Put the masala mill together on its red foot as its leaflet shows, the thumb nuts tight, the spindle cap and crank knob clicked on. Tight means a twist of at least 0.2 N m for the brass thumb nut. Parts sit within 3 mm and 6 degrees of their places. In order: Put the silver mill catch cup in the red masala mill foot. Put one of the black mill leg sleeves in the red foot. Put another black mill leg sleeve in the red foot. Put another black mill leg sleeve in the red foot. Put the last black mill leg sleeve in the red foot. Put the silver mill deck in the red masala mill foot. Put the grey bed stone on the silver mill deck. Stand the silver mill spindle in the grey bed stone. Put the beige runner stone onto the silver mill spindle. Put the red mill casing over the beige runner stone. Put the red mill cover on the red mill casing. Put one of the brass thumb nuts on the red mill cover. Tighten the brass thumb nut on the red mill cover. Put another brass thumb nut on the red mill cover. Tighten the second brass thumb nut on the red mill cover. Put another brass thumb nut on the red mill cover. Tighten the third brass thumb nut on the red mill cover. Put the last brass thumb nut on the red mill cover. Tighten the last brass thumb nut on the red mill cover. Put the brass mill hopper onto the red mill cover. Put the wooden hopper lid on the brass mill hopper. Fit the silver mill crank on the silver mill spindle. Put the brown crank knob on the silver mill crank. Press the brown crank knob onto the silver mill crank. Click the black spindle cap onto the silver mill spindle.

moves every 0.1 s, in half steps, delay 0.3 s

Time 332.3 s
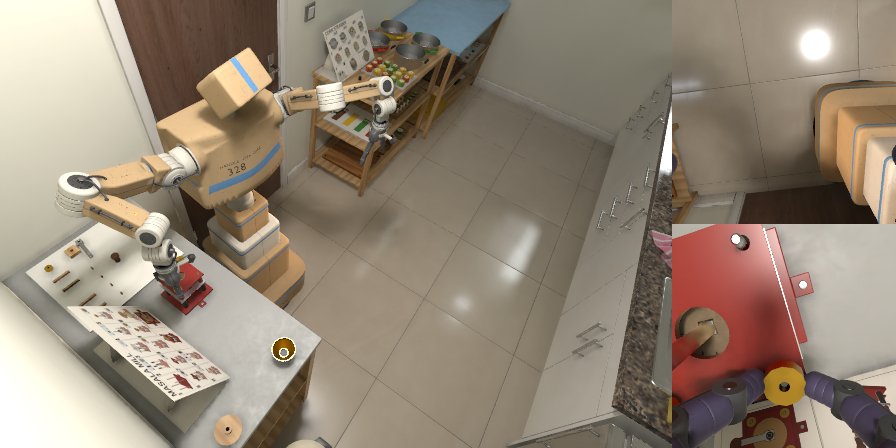C553 R400793389500600500561500421021t500482646i500518646e354699407 L566765541500600500436500423126t500575646i500426647e515691527

R499496504500384500500
R497496503500384500500t500499500
R497498503500382500500
R500496503500384500500
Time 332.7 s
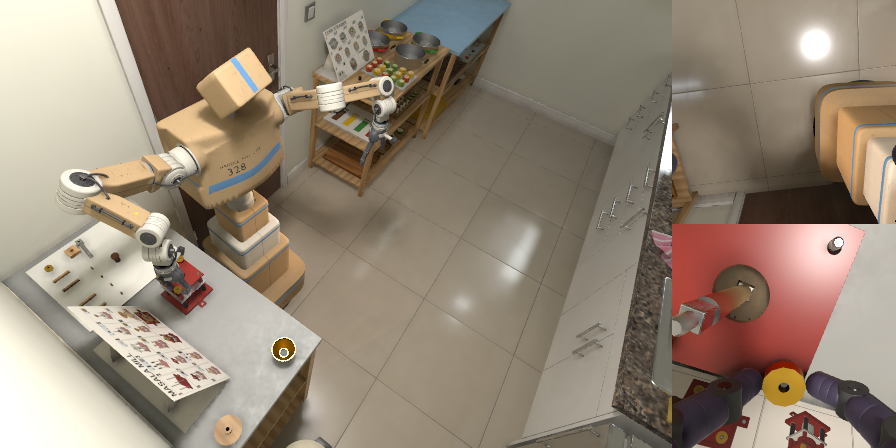C553 R400793389500600500598500480026t500479646i500521646e355697408 L566765541500600500436500423126t500575646i500426647e515691527

R500496503500382500500
R500496503500382500500
R500496503500382500500
R499496504499384499500
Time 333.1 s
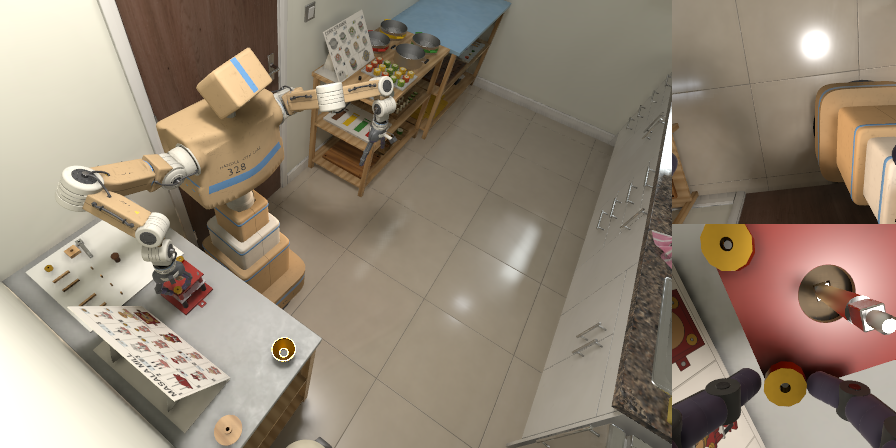C553 R400793389500600500577500563027t500478646i500522646e356695409 L566765541500600500436500423126t500575646i500426647e515691526

R499496504499384499500e510486504
R497496503500382500500
R500498503500382500500
R500498503500382500500
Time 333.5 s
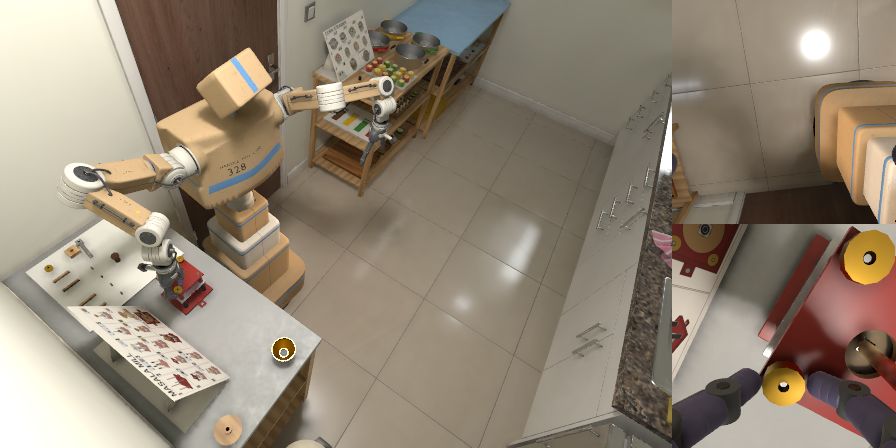C553 R400792389500600500500500600027t500478646i500522646e357693410 L566765541500600500436500423126t500575646i500426647e515691526

R499496501500382500500
R500496503499382499500
R500496503499384499500
R499496504500384500500
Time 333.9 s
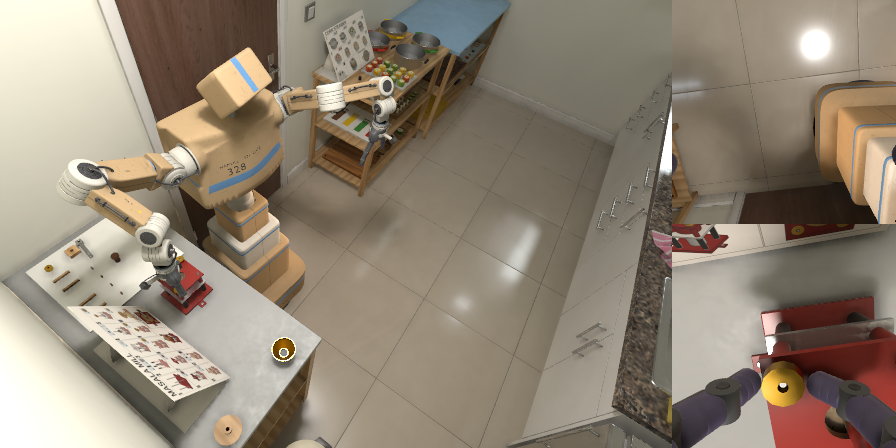C553 R399793389500600501422499562027t500478646i500522646e359690410 L566765541500600500436500423126t500575646i500426647e515691526

R499496504500382500500e518486504
R500498503500384500500
R500496503500384500500
R499496501500382500500
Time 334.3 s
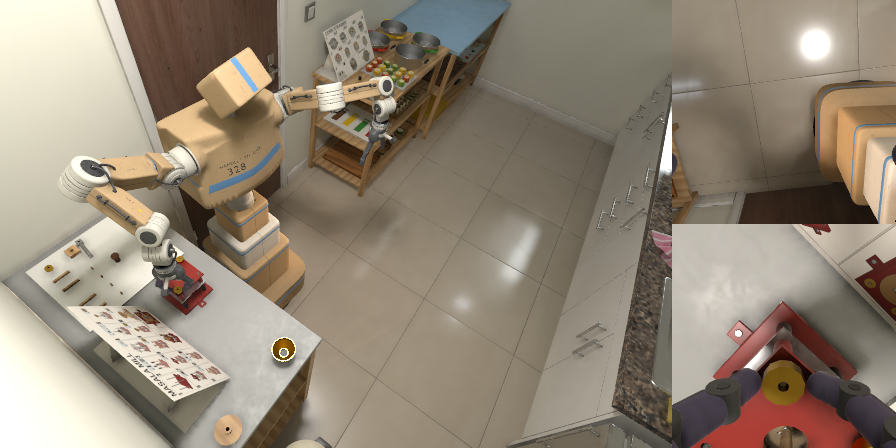C553 R400793389500600501402500478027t500478646i500522646e361688411 L566765541500600500436500423126t500575646i500426647e515691526

R497496503499392499500
R499498504499432499500
R500498503500478500500
hold
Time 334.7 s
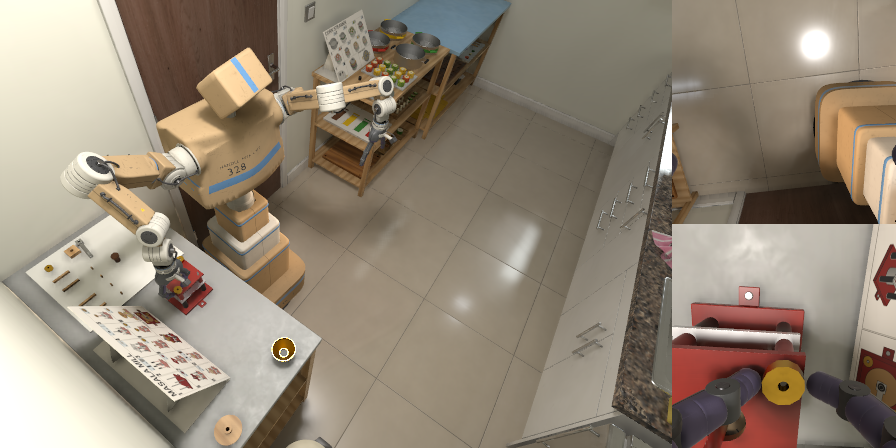C553 R400792389500600500454500411027t500478646i500522646e363686412 L566765541500600500436500423126t500575646i500426647e515691526

R500496503500500500500
Rt500505500i500495500
R497496503500506500500
R499496501500520500500t500505500i500495500
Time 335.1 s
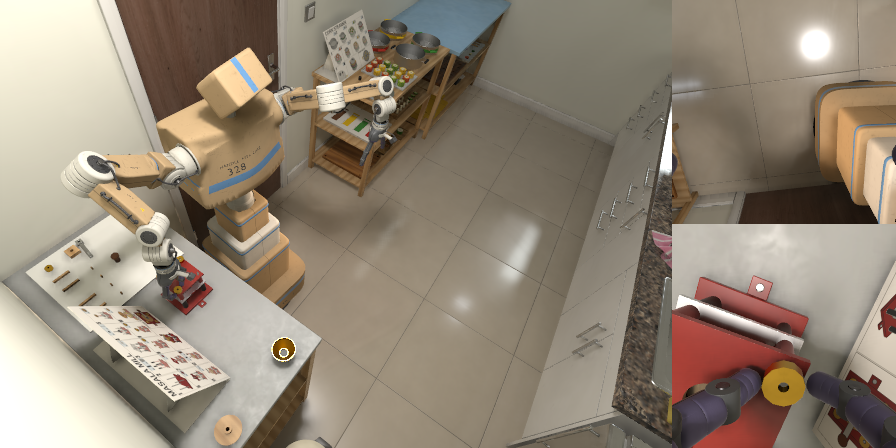C553 R400793389500600500473500404027t500478646i500522646e364685413 L566765541500600500436500423126t500575646i500426647e515691526

R500498503500558500500t500502499i500497499
R500498503500596500500t500507497i500491496
R499498501500614500500t500510496i500485494
R499496501500616500500t500511496i500484494
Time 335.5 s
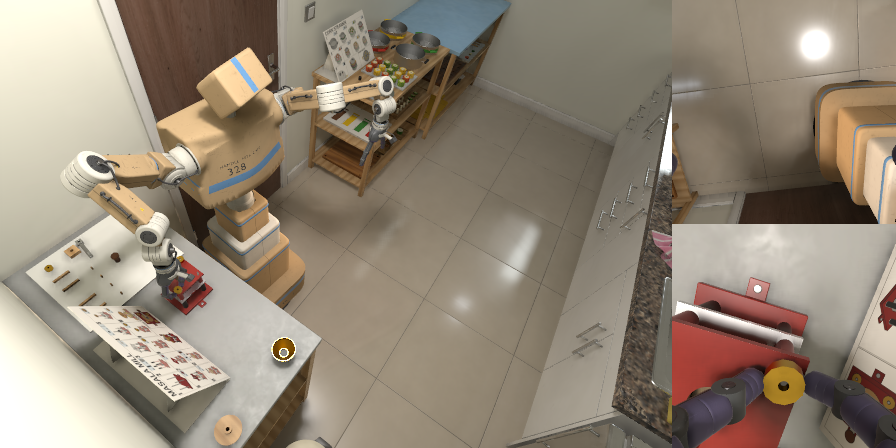C553 R400792389500600500461500408022t500481647i500519647e363685413 L566765541500600500436500423126t500575646i500426647e515691526

R500496503500618500500t500511496e497506497
R500496503499616501500
R500496503499616501500
R499496501500616500500
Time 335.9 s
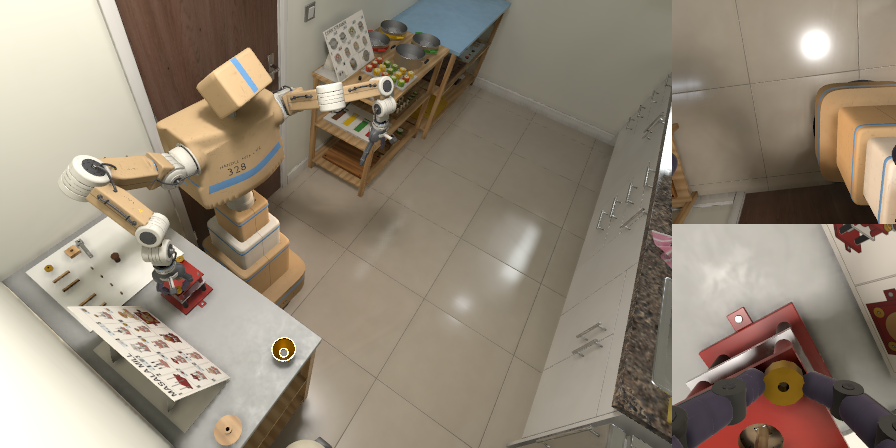C553 R400793389500600501405500468020t500481646i500518646e361688411 L566765541500600500436500423126t500575646i500426647e515691526

R497496503500618500500
R497496503499618501500
R499496504499618501500
R497496503500616500500
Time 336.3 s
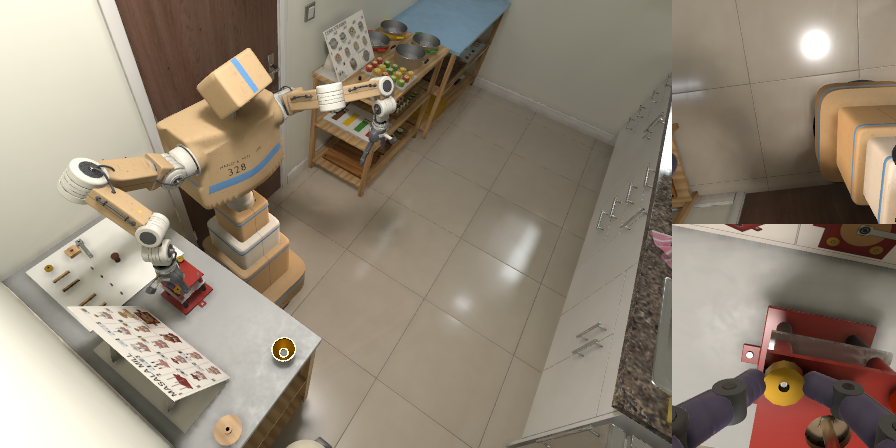C553 R400793389500600501415500553020t500482646i500518646e359690411 L566765541500600500436500423126t500575646i500426647e515691527

R497498503500616500500e500506494
R497496503500618500500
R500496503500616500500
R499498504500618500500
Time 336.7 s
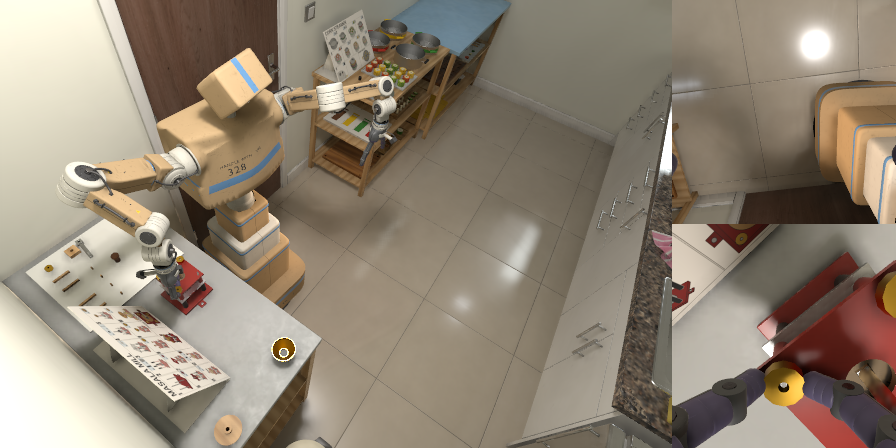C553 R400793389500600500488500599019t500482646i500518646e357692410 L566765541500600500436500423126t500575646i500426647e515691527

R497496503500618500500
R497496503500618500500
R499498504500616500500
R499498504500618500500
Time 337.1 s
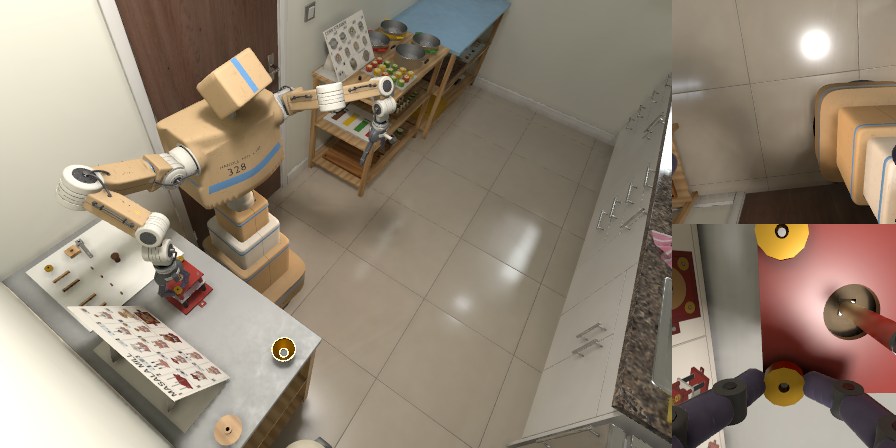C553 R400793389500600500570500571019t500482646i500518646e356694409 L566765541500600500436500423126t500575646i500426647e515691526

R499496504500618500500
R500496503500616500500
R500498503500614500500e504502496
R499496504500610500500
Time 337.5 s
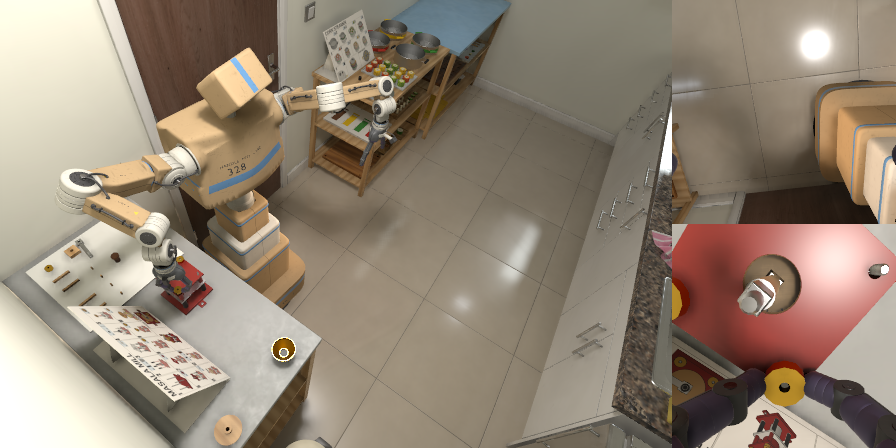C553 R400793389500600500599500490019t500482646i500518646e355697408 L566765541500600500436500423126t500575646i500426647e515691526

R499496504500568500500
R500498503500524500500
hold
hold
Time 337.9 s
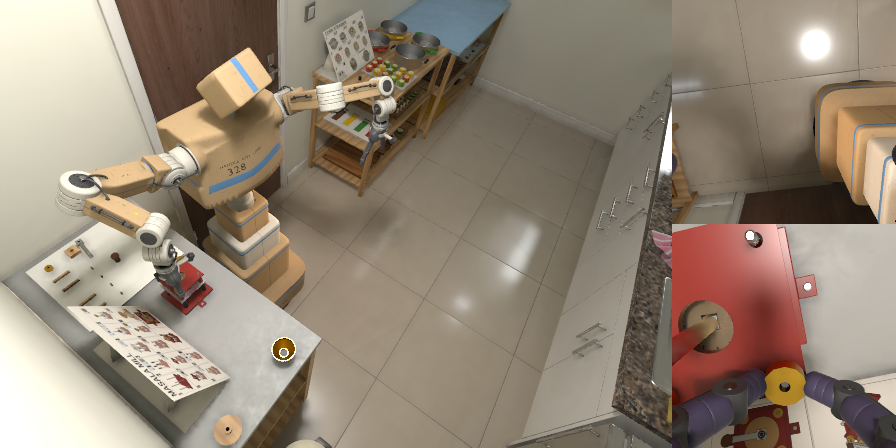C553 R400793389500600500561500421019t500482646i500518646e354698408 L566765541500600500436500423126t500575646i500426647e515691526

R500496503499492499500t500508497i500488496
R500496503499480499500t500503499i500496499
R499496504500444500500t500499500i500501500
R499496504500404500500t500497500i500503500
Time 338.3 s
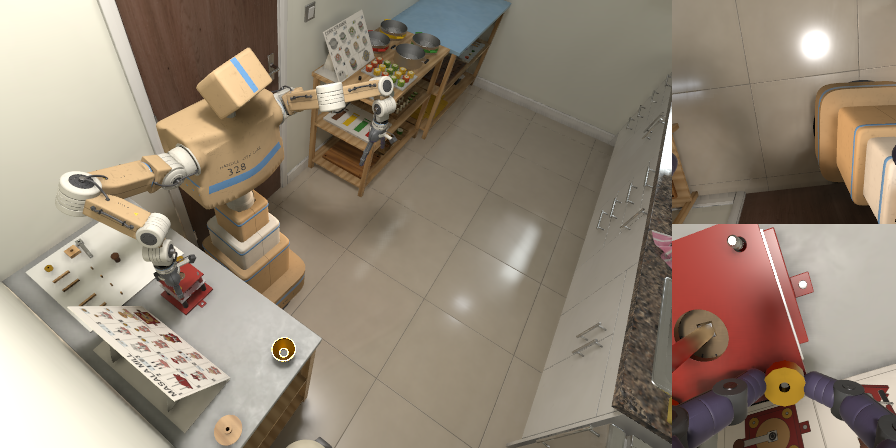C553 R400793389500600500558500419019t500482646i500518646e354698407 L566765541500600500436500423126t500575646i500426647e515691526

R499498501500386500500
R499498501500384500500
R499496504500384500500
R499496504500382500500
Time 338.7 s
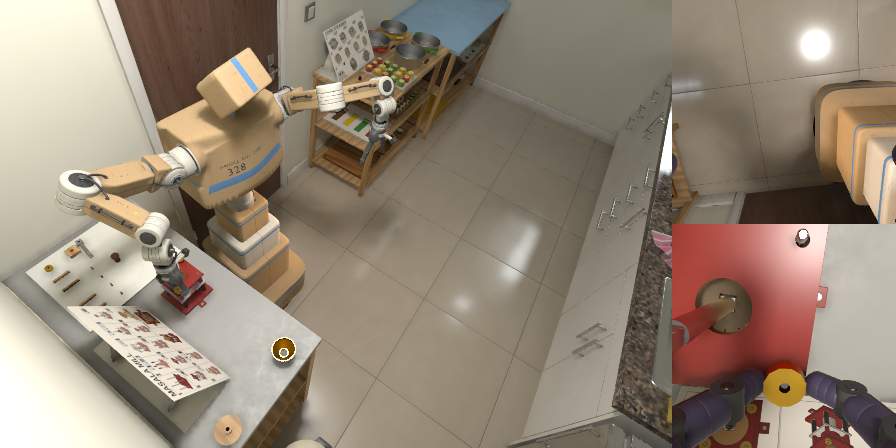C553 R400793389500600500591500459024t500480646i500520647e354698408 L566765541500600500436500423126t500575646i500426647e515691527

R500496503500384500500
R499496501499384501500t500499500
R497496503499384501500e514484503
R499496504500382500500
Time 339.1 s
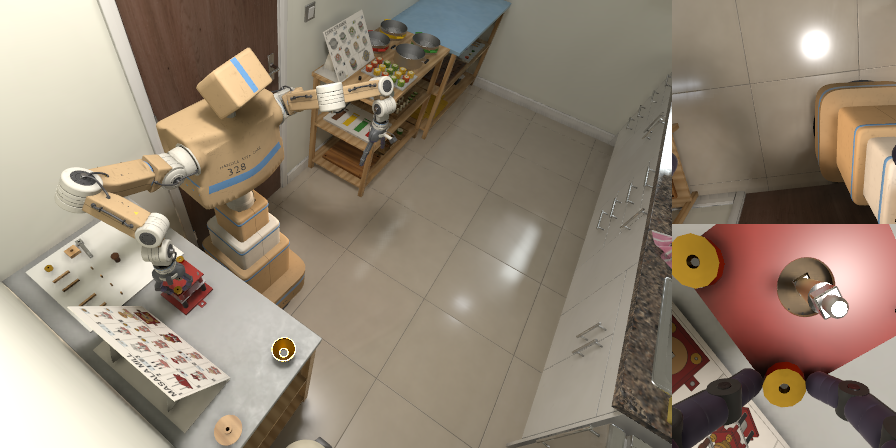C553 R400793389500600500589500545026t500479646i500521646e355696408 L566765541500600500436500423126t500575646i500426647e515691526

R500496503500384500500
R500498503500384500500
R500498503500382500500
R500496503500382500500
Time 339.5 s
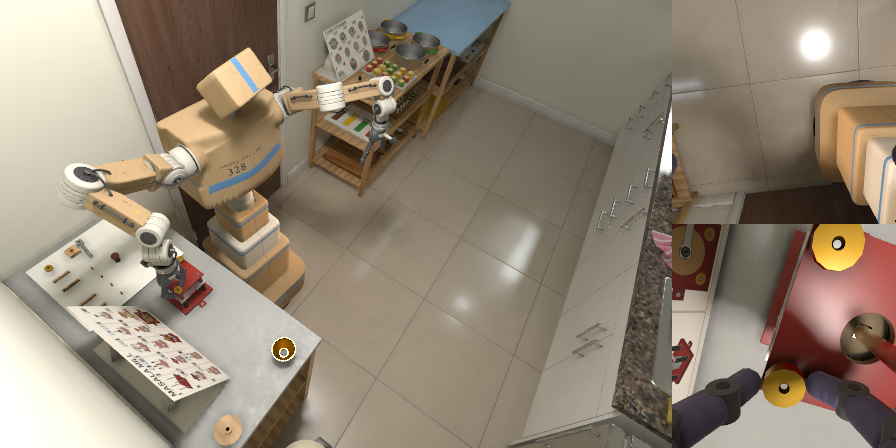C553 R400793389500600500522500598027t500478646i500521646e357693409 L566765541500600500436500423126t500575646i500426647e515691526

R497496503499384499500e511486506
R499496504499384499500
R500496503500384500500
R500496503500382500500
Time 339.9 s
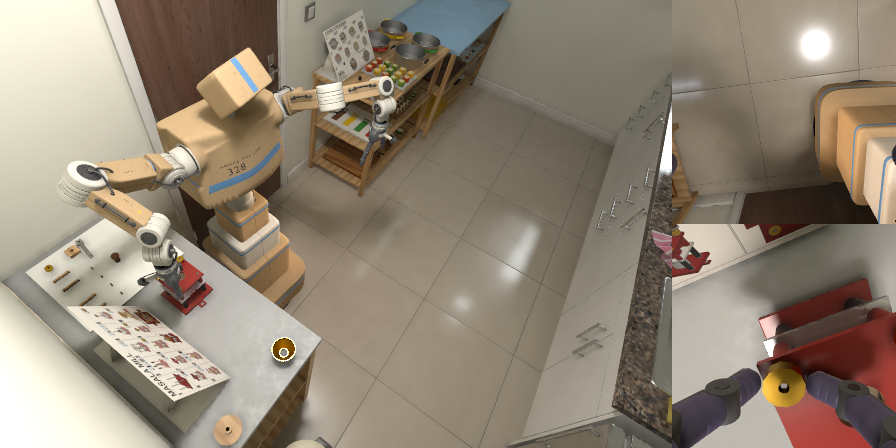C553 R400793389500600500437500578027t500478646i500521646e359691410 L566765541500600500436500423126t500575646i500426647e515691526

R499496501500382500500
R497496503500380500500
R500498503500380500500
R500498503500384500500
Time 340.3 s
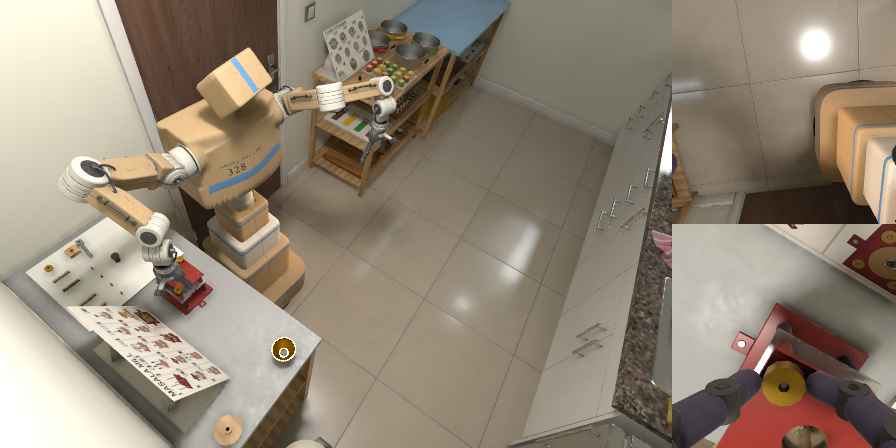C553 R400793389500600500400500502027t500478646i500521646e360689411 L566765541500600500436500423126t500575646i500426647e515691526

R500496503500384500500
R499496504500390500500e513488504
R499496504500430500500
hold
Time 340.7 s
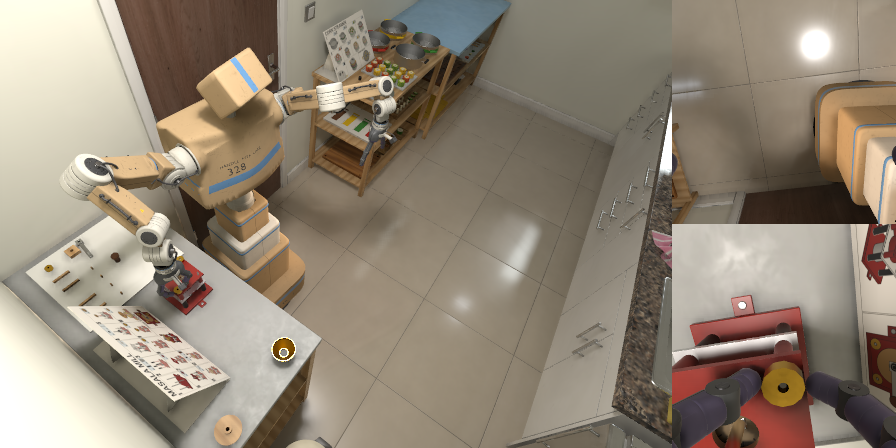C553 R400793389500600500436500423027t500478646i500521646e362687412 L566765541500600500436500423126t500575646i500426647e515691526

hold
hold
R500498503500506500500t500505500i500495500
R500498503500516500500
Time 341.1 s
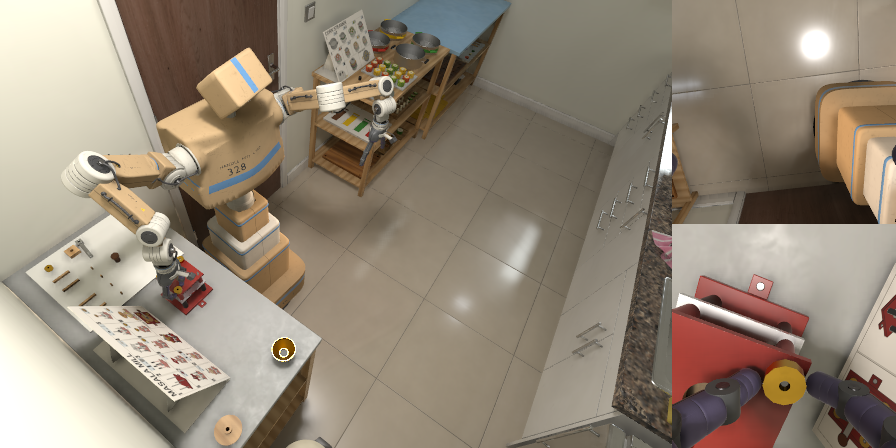C553 R400793389499600500473500404027t500478646i500521646e364685413 L566765541500600500436500423126t500575646i500426647e515691526

R499496501499548499500t500505500i500499500
R499496501499580499500t500505498i500491497
R497498503500594500500t500517492i500475488
R500496503500594500500t500527486i500462478
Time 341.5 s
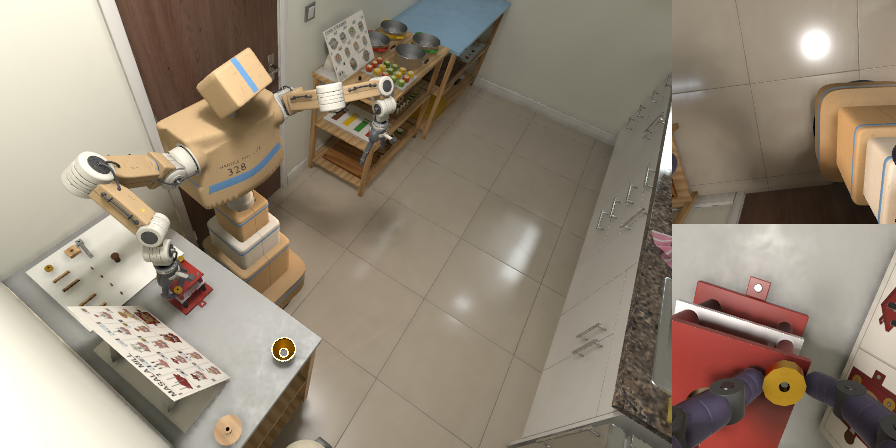C553 R400793389500600500463500407023t500480646i500520647e364685412 L566765541500600500436500423126t500575646i500426647e515691526

R500496503500594500500t500529485i500461476
R500496503500596500500t500529485i500460476
R499494501500596500500e503502497
R499494501500596500500
